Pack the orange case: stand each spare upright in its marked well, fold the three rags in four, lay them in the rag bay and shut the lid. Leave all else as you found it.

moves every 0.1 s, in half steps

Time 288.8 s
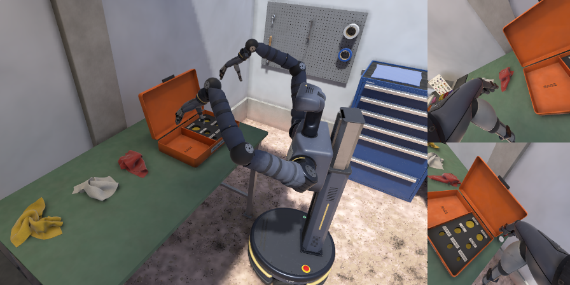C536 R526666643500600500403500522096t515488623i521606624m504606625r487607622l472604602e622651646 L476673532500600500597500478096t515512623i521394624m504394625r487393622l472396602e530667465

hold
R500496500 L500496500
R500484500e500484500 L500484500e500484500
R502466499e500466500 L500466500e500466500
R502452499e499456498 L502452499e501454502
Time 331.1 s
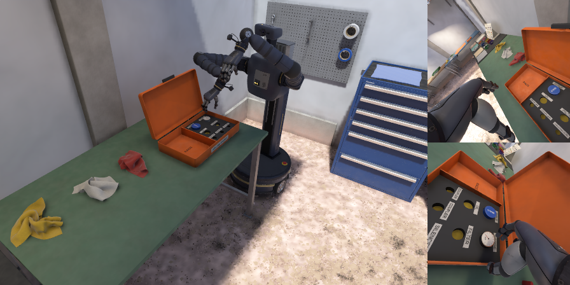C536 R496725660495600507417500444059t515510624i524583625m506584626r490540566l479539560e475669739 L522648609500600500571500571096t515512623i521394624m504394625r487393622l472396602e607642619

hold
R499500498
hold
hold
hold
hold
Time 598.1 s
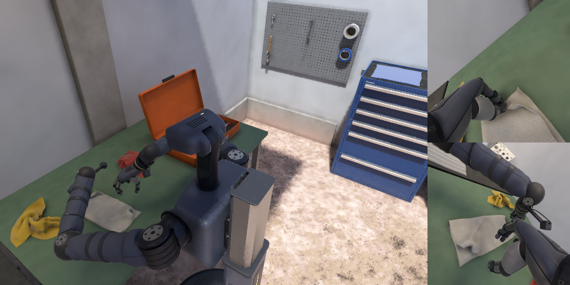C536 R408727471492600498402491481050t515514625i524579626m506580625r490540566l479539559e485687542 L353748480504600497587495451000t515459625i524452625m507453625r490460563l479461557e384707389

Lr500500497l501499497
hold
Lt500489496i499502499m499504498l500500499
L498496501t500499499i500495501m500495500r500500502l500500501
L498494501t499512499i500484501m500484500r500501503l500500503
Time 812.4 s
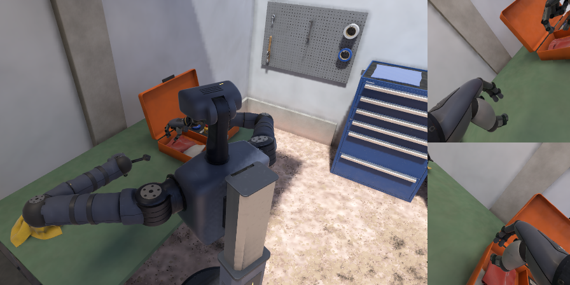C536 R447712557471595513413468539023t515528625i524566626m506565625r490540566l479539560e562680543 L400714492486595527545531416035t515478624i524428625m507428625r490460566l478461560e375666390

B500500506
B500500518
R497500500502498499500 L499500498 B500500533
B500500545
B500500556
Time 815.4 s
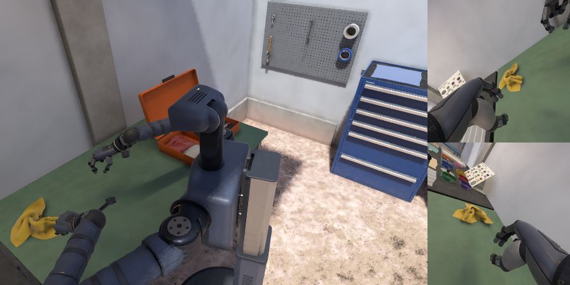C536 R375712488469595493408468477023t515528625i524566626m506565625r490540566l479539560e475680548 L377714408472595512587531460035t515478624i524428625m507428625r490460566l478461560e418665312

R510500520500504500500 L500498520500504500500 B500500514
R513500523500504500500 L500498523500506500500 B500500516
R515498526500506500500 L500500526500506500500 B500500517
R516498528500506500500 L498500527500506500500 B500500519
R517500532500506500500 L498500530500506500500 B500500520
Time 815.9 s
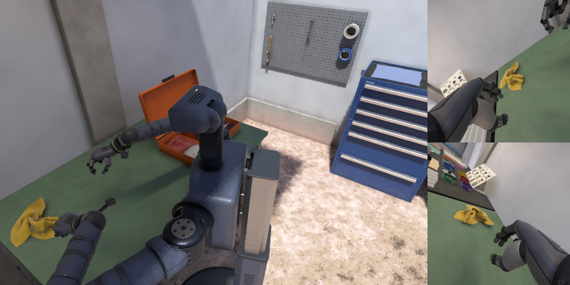C536 R374712487469595492408468476023t515528625i524566626m506565625r490540566l479539560e473679548 L377714407472595512587531461035t515478624i524428625m507428625r490460566l478461560e421665311

R518500534500508500500 L498500534500506500500 B500500521
R520500535500508500500 L498500537500508500500 B500500521
R522500539500508500500 L498498537500508500500e480494523 B500500523
R522500541500508500500 L499498538501508502500e480494526 B500500523
R522500541500508500500 L499500541501508502500e478496530 B500500524
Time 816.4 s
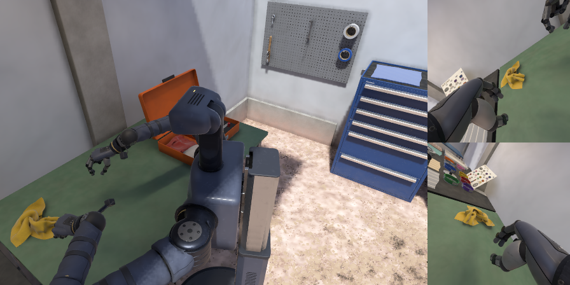C536 R373712485469595492409468475023t515528625i524566626m506565625r490540566l479539560e471678549 L377714405472595512587531463035t515478624i524428625m507428625r490460566l478461560e424664310

R523500543500510500500 L497500542500510500500 B500500524
R524500545502510499500 L496500544500510500500 B500500525
R524500545502510499500 L497500545500510500500 B500500525
R524500545500510500500 L500500546500510500500 B500500525
R525500546500510500500 L499500544500510500500 B500500525
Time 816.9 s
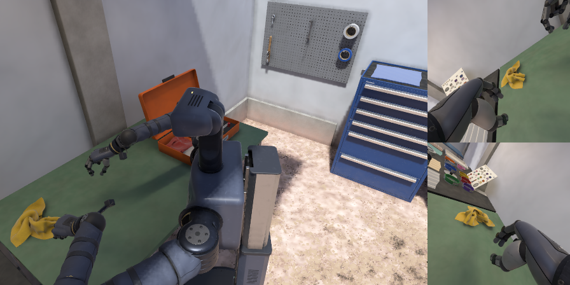C536 R373712485469595492409468475023t515528625i524566626m506565625r490540566l479539560e469675550 L377714405472595511588531463035t515478624i524428625m507428625r490460566l478461560e427665310

R525500549499510498500 L497500545500510500500 B500500524
R525500546499508498500 L497498545500510500500e477496533 B500500524
R525500546500508500500 L498498547500510500500e476494531 B500500523
R524500545500510500500 L499500544501510502500e478496530 B500500523
R523498543500510500500 L499500544501508502500e482502529 B500500522
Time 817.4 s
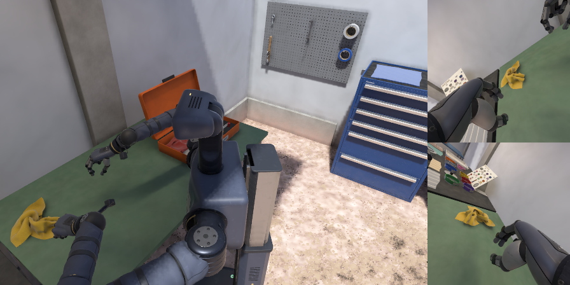C536 R373712485469595492408468475023t515528625i524566626m506565625r490540566l479539560e469671550 L377714405472595512587531462035t515478624i524428625m507428625r490460566l478461560e430664311

R522498541500510500500 L496500541500508500500e480500530 B500500521
R522500541500508500500 L498500540500508500500 B500500520
R522500541500508500500 L498500540500508500500 B500500519
R521500537500508500500 L499500538502508499500 B500500517
R520500535500508500500 L498500534500508500500 B500500515
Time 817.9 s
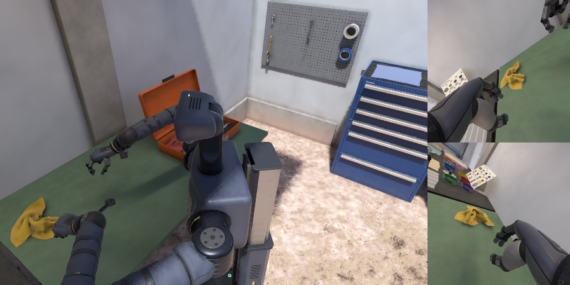C536 R373711486469595492408468476023t515528625i524566626m506565625r490540566l479539560e470666550 L377714406472595512587530462035t515478624i524428625m507428625r490460566l478461560e433665313

R518500534500506500500 L499498531500508500500 B500500514
R516500531502506499500 L498498530500506500500 B500500513
R515500526502506499500 L498500527501506502500 B500500512
R513500523500506500500 L500500523501506502500 B500500510
R511500521 L500500520500504500500 B500500508
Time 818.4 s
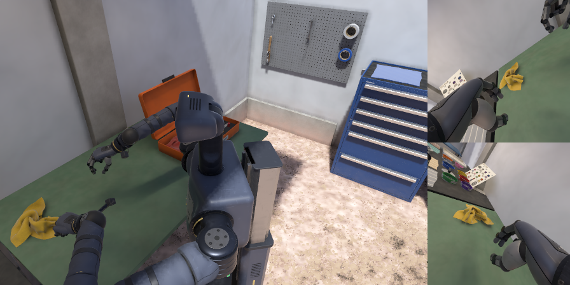C536 R374711487469595493408468477023t515528625i524566626m506565625r490540566l479539560e472662549 L377714407472595512587531461035t515478624i524428625m507428625r490460566l478461560e435665314

R512500519500504500500 L499500518500504500500e489490516 B500500506
R509500515 L499500516e493492513 B500500504
R507500512500502500500 L500498513500502500500e495498509
R505500509500502500500 L500500510500502500500
R503500508 L500500507500502500500
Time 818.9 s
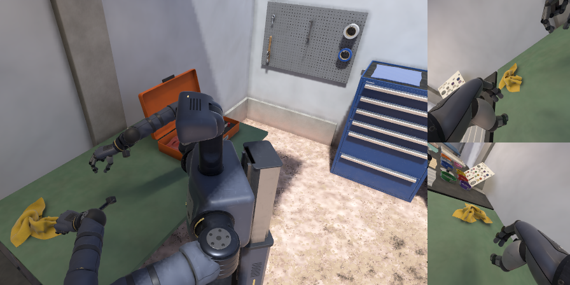C536 R375712490469595493408468478023t515528625i524566626m506565625r490540566l479539560e474660549 L377714410472595513586531460035t515478624i524428625m507428625r490460566l478461560e434664316

R502500506
R502500503500502500500 L500500503
hold
hold
hold
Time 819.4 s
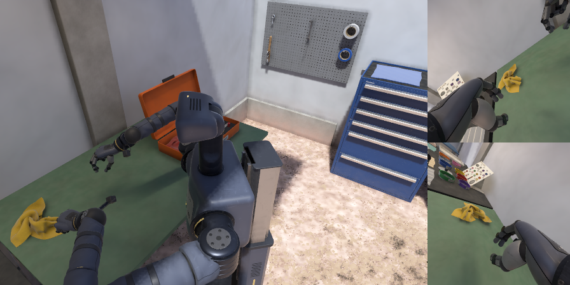C536 R376712490469595494407468479023t515528625i524566626m506565625r490540566l479539560e475659549 L377714410472595513586531459035t515478624i524428625m507428625r490460566l478461560e434664317

R492504499500498503500t500493500i500507500m500508500
R480508497498498504500t500492500i500508500
R468516497498496507500
R455520494497494510500
R440526494497490512500
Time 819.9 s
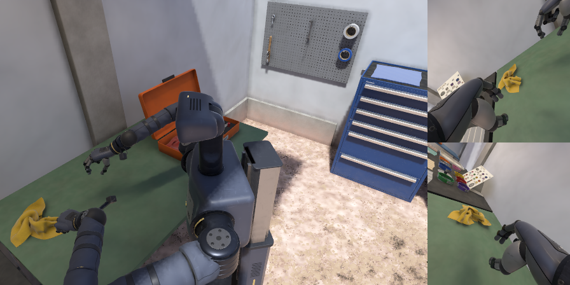C536 R367715489464593490410462476038t515520625i524574626m506573625r490540566l479539560e470662549 L377714410472595513586531459035t515478624i524428625m507428625r490460566l478461560e434664317

R428530492494488515500
R420536491493488518500
R415536492493488518500
R413536491493488520500
R411536490493488520500
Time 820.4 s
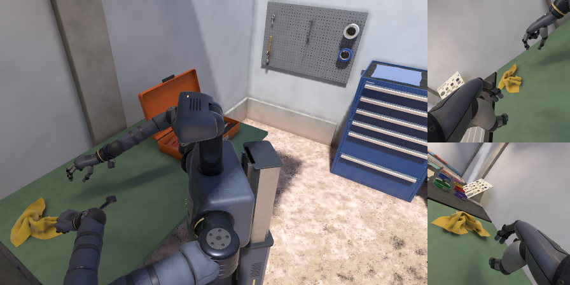C536 R345725487451585480421447469039t515520625i524574626m506573625r490540566l479539560e455673544 L377714410472595513586531459035t515478624i524428625m507428625r490460566l478461560e434664317

R413540486493488518500
R415540482493488518500
R425542477493490518500
R435540477492492516500
R443536478493494513500
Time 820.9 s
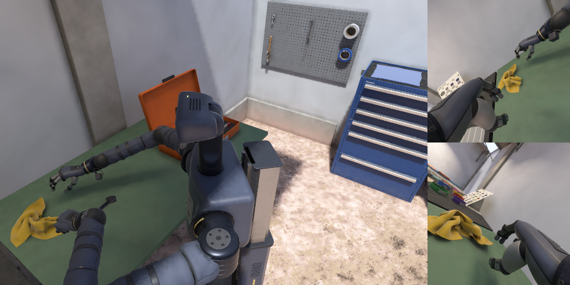C536 R324735481442576469433434465039t515520625i524574626m506573625r490540566l479539560e441692532 L377714410472595513586531459035t515478624i524428625m507428625r490460566l478461560e434664317

R450530481494494512500
R459526483496494511500
R467518487496496508500
R477512490496498505500
R485506494498498504500
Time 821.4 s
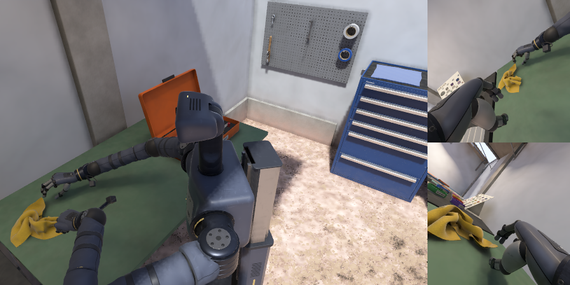C536 R315741477438570464439429465039t515520625i524574626m506573625r490540566l479539560e433702520 L377714410472595513586531459035t515478624i524428625m507428625r490460566l478461560e434664317

R493504498
hold
hold
hold
R494502495
R484504489500498500500
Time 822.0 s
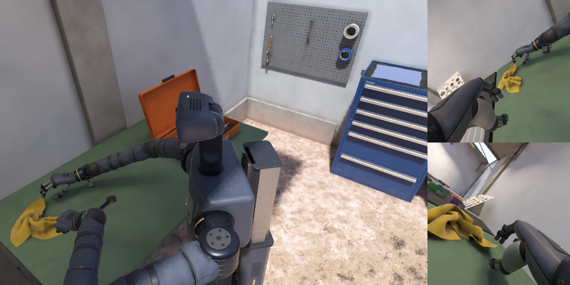C536 R314741477438570464440428465039t515520625i524574626m506573625r490540566l479539560e431702518 L377714410472595513586531459035t515478624i524428625m507428625r490460566l478461560e434664317

R477506483
R474506482500498500500
R474508480500498500500
R474504482501498502500
R473504481501498502500
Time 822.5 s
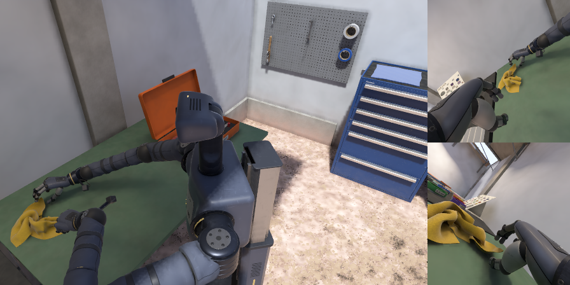C536 R308743472439569462441428463039t515520625i524574626m506573625r490540566l479539560e424702509 L377714410472595513586531459035t515478624i524428625m507428625r490460566l478461560e434664317

R474502482
R479500483
R486500488
R494500495
R497500500500500500500
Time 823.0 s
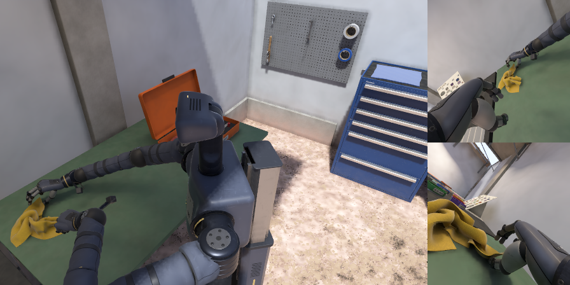C536 R303744468439569462441428463039t515520625i524574626m506573625r490540566l479539560e419702500 L377714410472595513586531459035t515478624i524428625m507428625r490460566l478461560e434664317

hold
hold
hold
hold
R501500502t500506500i500494500m500495500
R502502503
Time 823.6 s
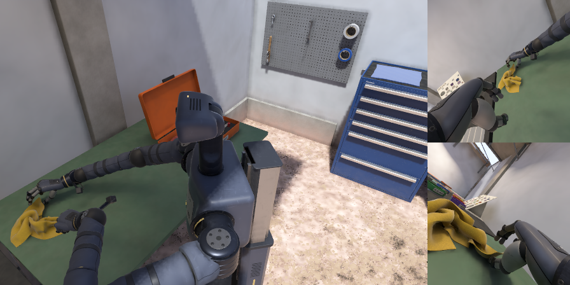C536 R303744468439569462441428463033t515523625i524570626m506571625r490540566l479539560e419701500 L377714410472595513586531459035t515478624i524428625m507428625r490460566l478461560e434664317

Rt500506500i500494500m500495500
R503502500t500505500i500494500m500495500
R503502500t500505500i500494500m500495500
Rt500505500i500494500m500495500
R503502500t500505500i500494500m500495500
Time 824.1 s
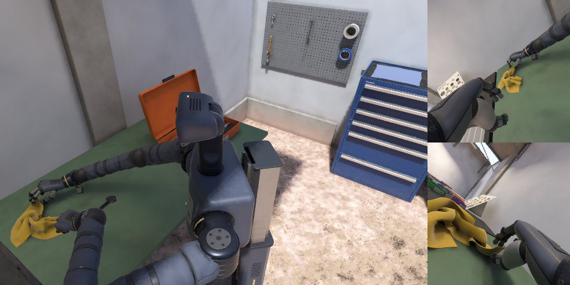C536 R303744469439569462441428463016t515531625i524561626m506563625r490540566l479539560e419702501 L377714410472595513586531459035t515478624i524428625m507428625r490460566l478461560e434664317

R504502502t500505500i500494500m500495500
R504502502t500505500i500494500m500495500
Rt500505500i500493500m500495500
R501504502t500505500i500493499m500495500
R502504503t500505500i500493499m500495500
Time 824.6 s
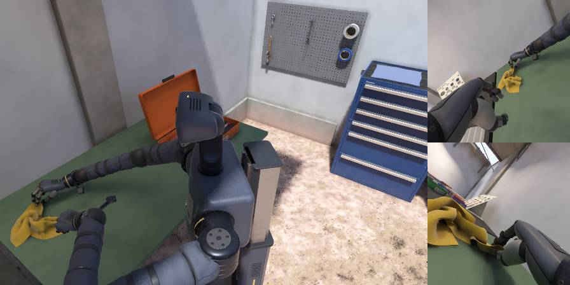C536 R304745469439569462441428463000t515538625i524551626m506555625r490540566l479539560e420702501 L377714410472595513586531459035t515478624i524428625m507428625r490460566l478461560e434664317

Rt500506500i500495499m500495500
R503502500t500507499m500495500
Rt500508499m500494500
Rt501507498i498496499m500497499
Rt501512496i497494498m499495497r500501499l500500499
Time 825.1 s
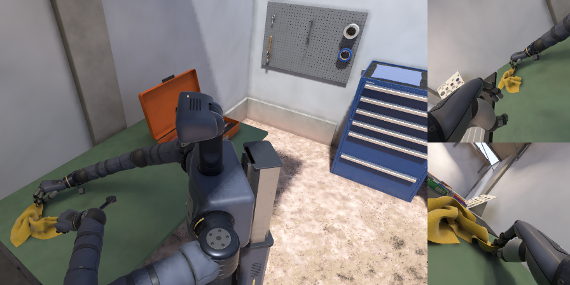C536 R304746469439569462441428463000t515539626i525550626m507551627r490540566l479539559e420703501 L377714410472595513586531459035t515478624i524428625m507428625r490460566l478461560e434664317

Rt501516495i497492497m499493496r500500497l501500497
hold
Rr500500497l501500497
Rr500500497
Rr500500497l500500498
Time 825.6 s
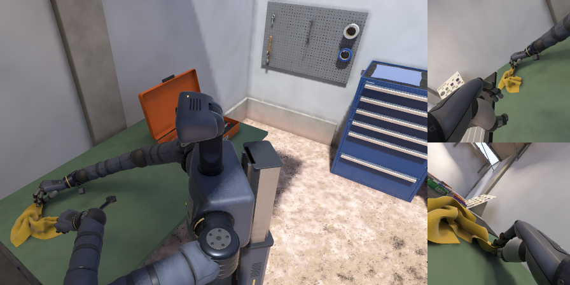C536 R304746469439569462441428463000t514540626i525549625m507551627r490540561l479539555e420703501 L377714410472595513586531459035t515478624i524428625m507428625r490460566l478461560e434664317

Rr500500497l500500498
Rl500500498
Rr500501498l500501498
Rr500501498
R502494499l500501499 Lt500505500i500495500m500495500
R507484500500502497500r499501499l500501499 L498500501504498499500
R511472501504504495500 L496500501508498497500
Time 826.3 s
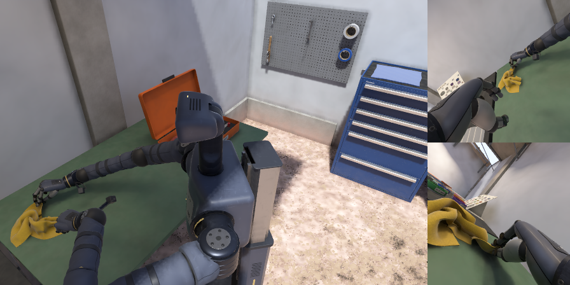C536 R305744469439570462441428463000t514540626i525549625m507551627r490541557l479541552e421702504 L376714411472595514586531460042t515481624i524425626m507424626r490460566l478461560e434665317

R520458503504504492500r500501499l500501499 L496500501509498495500t500502500
R524444502504506492500r500501499 L494498499512496496500
R527440502505506491500r500501499 L493500500516494495500
R530438500504506489500r500501499 L491500502521494494500
R530438500504506489500 L488500501522494493500
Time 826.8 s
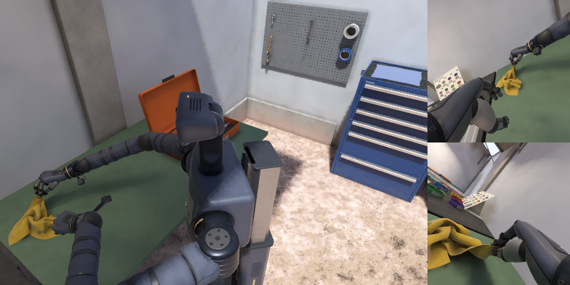C536 R311730470443576469433435464000t514540626i525549625m507551627r490542556l478542551e426690520 L375714411476594525589532468045t515483624i524423625m507423626r490460566l478461560e435669315

R531440501503508488500 L487500503524492492500
R531440501503508488500 L487500503525492490500
R532442503503508488500 L488502501525492490500
R532442503502506486500 L488502501525492493500
R534442502502506486500 L487502503525492493500e508524494
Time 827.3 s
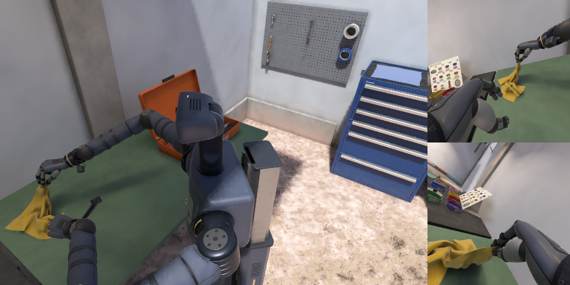C536 R320715470450583474424444467000t514540626i525549625m507551627r490543556l478542551e429665528 L372714413481588544593530481045t515483624i524423625m507423626r490460566l478461560e437677313

R534442502503508488500 L487502503525492490500
R532442503505508486500 L488502504525494490500
R531442501505508486500 L488502504524494492500
R530440502503508488500e520414490 L488500501524492492500
R529444505503508488500e526444500 L490502503524492492500
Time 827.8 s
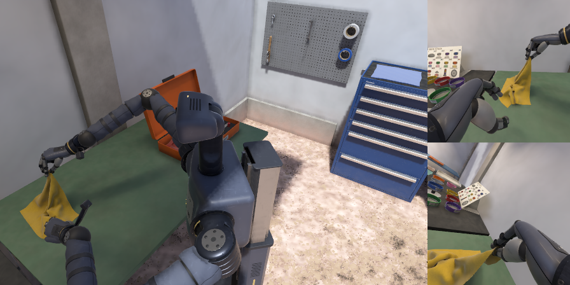C536 R329699471458588480416453473000t514540626i525549625m507551627r490543556l478542551e433641528 L368714414484577562597525494045t515483624i524423625m507423626r490460566l478461560e439683312

R532446506503506488500e530466510 L488502504524492492500
R535448509501506489500e532478516 L489502506525492493500
R537446509501506489500e533488520 L489502506525492493500
R537446509501506489500e534502524 L490502503524494492500
R539446511501504489500e530516525 L490504503521494491500
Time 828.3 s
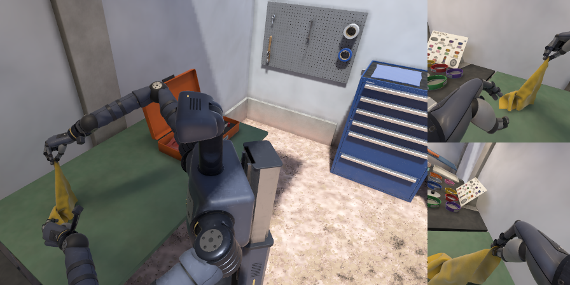C536 R338685474465592484410462477000t514540626i525549625m507551627r490543556l478542551e442637533 L365714416485562577598518505045t515483624i524423625m507423626r490460566l478461560e441692313

R537448512501504489500e527524525 L490504503520494493500
R537448515500506490500e521524521 L492502503518494494500
R535448513500506490500e519522518 L494502502515494496500
R533450513500506490500e511518511 L496500501513496497500
R527460509501504492500e506514508 L496500501510498497500
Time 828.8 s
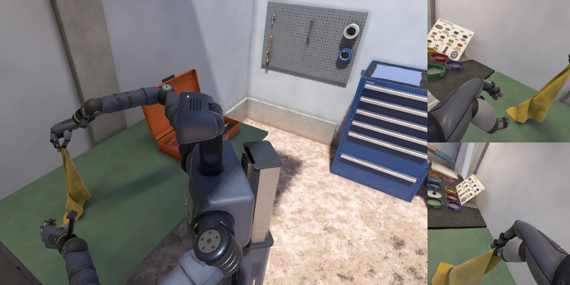C536 R347673477472595485407470481000t515540626i525549625m507551627r490543556l478542551e448643538 L363714417484552584599512512045t515483624i524423625m507423626r490460566l478461560e443698315

R520470507501504494500e504508505 L496502501508498497500
R515478506501502494500 L497500502506498498500
R509486505 L498500501504498499500
R504492502
R502498499
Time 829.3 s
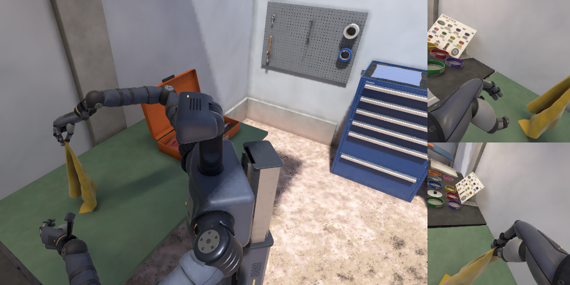C536 R352666479477596487405474483000t515540626i525549625m507551627r490543556l478542551e449644539 L362714417483547587599509514045t515483624i524423625m507423626r490460566l478461560e444700316

hold
hold
hold
hold
hold
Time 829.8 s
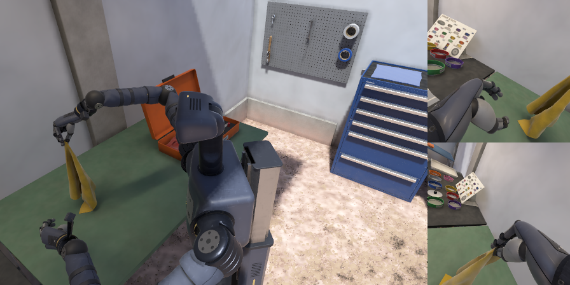C536 R352666479477596487405474483000t515540626i525549625m507551627r490543556l478542551e449643539 L362714417483547587599509514045t515483624i524423625m507423626r490460566l478461560e444700316

R500500500500502500500
hold
hold
hold
hold
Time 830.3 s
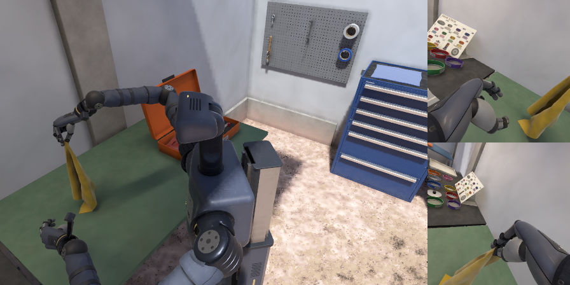C536 R352667479476596487405474484000t515540626i525549625m507551627r490543556l478542551e449643539 L362714417483547587599509514045t515483624i524423625m507423626r490460566l478461560e444700316

hold
hold
hold
hold
hold
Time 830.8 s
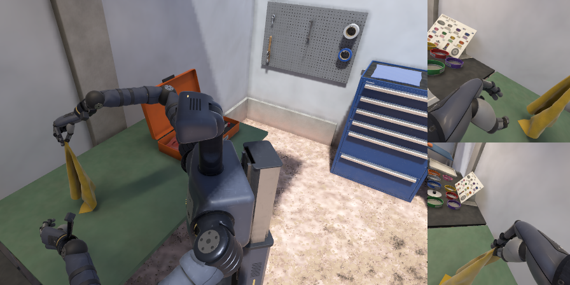C536 R352666479476596487405474484000t515540626i525549625m507551627r490543556l478542551e449643539 L362714417483547587599509514045t515483624i524423625m507423626r490460566l478461560e444700316

hold
hold
hold
hold
hold
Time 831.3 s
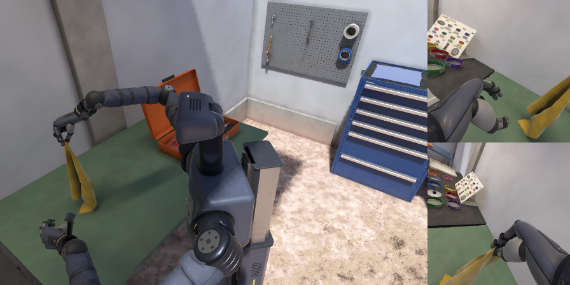C536 R352666479476596487405474484000t515540626i525549625m507551627r490543556l478542551e449643539 L362714417483547587599509514045t515483624i524423625m507423626r490460566l478461560e444700316

hold
hold
hold
hold
hold
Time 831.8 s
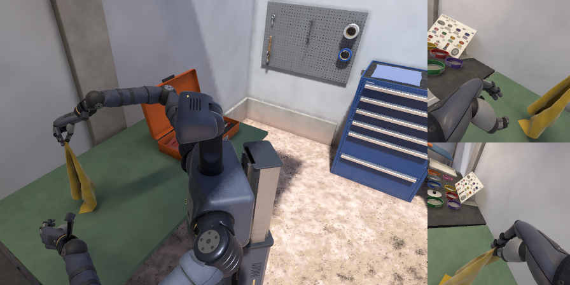C536 R352667479476596487405474484000t515540626i525549625m507551627r490543556l478542551e449643539 L362714417483547587599509514045t515483624i524423625m507423626r490460566l478461560e444700316

R500498500503500500500
R500496497508500501500
R499494496514498502500
R499492496520498503500
R499490496525500503500
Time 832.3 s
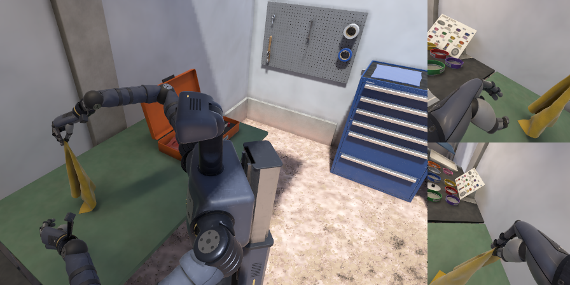C536 R352665479475597498405475480000t515540626i525549625m507551627r490543556l478542551e447641538 L362714417483547587599509514045t515483624i524423625m507423626r490460566l478461560e444700316

R498490494531500504500
R498490494534500504500
R498488494536500505500
R498488494536498505500e485464474
R498488494536498505500
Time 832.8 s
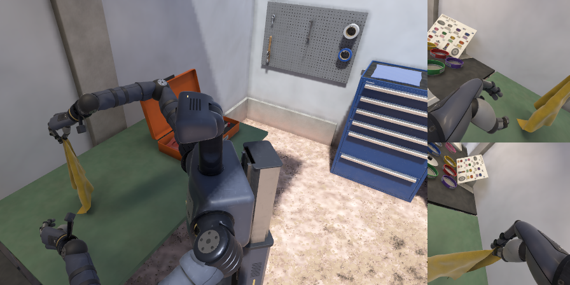C536 R351663479471592525406478473000t515540626i525549625m507551627r490543556l478542551e443633532 L362714417483547587599509514045t515483624i524423625m507423626r490460566l478461560e444700316

R498490494536500505500e480476475
R500492493535500503500e476488475
R498492494535498503500
R496490495536498505500
R498490494536498505500
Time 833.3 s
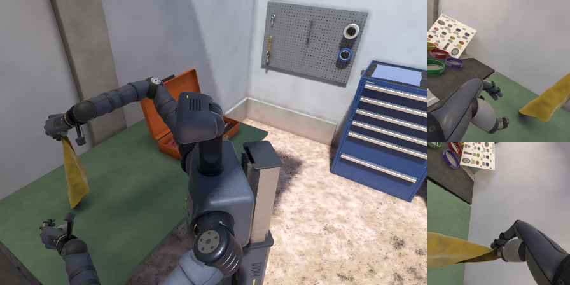C536 R350659479467576556407486465000t514540626i525549625m507551627r490543556l478542551e438628525 L362714418483547587599509514045t515483624i524423625m507423626r490460566l478461560e444700316

R500492493536500505500
R498492494536500505500
R496492495534500504500e479496479
R498494497534498504500
R498494497531498504500
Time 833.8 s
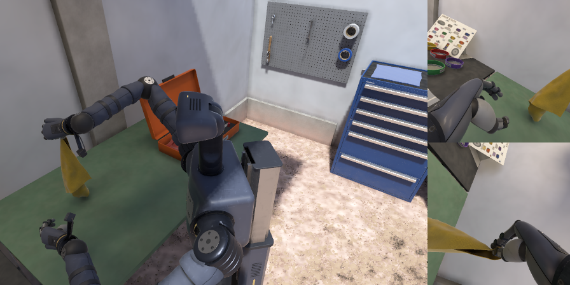C536 R349656478464553577408494461000t514540626i525549625m507551627r490543556l478542551e433625519 L362714417483547587599509514045t515483624i524423625m507423626r490460566l478461560e444700316

R499494498528500504500e487496483
R500494497525500503500e483508488
R500496497520500503500
R499498498517500502500
R500498500511500501500
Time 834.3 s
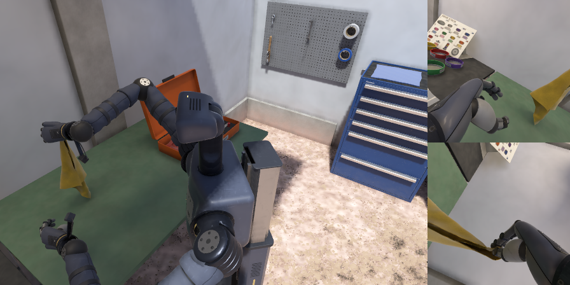C536 R349655478462536585408499460000t514540626i525549625m507551626r490543556l478542551e430625515 L362714417483547587599509514045t515483624i524423625m507423626r490460566l478461560e444700316

R500498500508500501500
hold
hold
R500500500
hold
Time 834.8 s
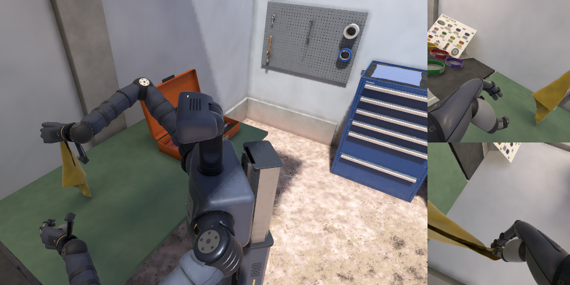C536 R349654478462534586408500460000t514540626i525549625m507551626r490543556l478542551e429625514 L362714417483547587599509514045t515483624i524423625m507423626r490460566l478461560e444700316

hold
hold
hold
hold
hold
